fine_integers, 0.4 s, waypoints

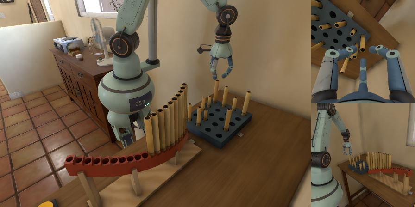R 344 262 186, -1 -1 -100, -17 99 -1, 34, tips 0 -25 146, 22 13 146, -22 13 146. Base. Camera 780 -421 520, -69 50 -52, 62 79 -7
34375,26249,18625,2707,-31237,113,3446,0,-2533,14643,2153,1287,14601,-2184,1273,14649,0,0,0

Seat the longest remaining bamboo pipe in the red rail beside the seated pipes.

34483,26317,14773,2708,-31237,104,3511,0,-2534,14587,2187,1296,14612,-2178,1239,14628,-1,4,0
